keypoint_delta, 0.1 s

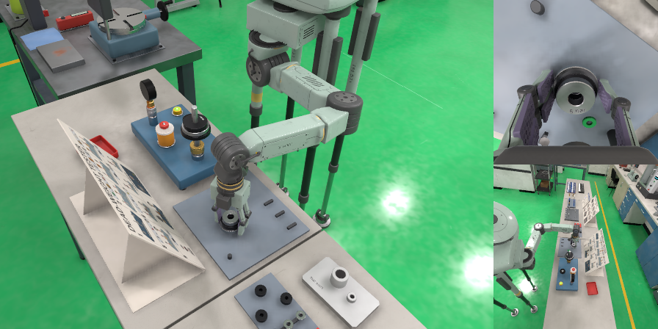R -22 883 698, 0 100 1, -91 0 40, 59. Base. Camera 908, 2 70 72, 100 -2 0

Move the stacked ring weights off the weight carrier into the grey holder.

R500506501489500503509500494 B500500500
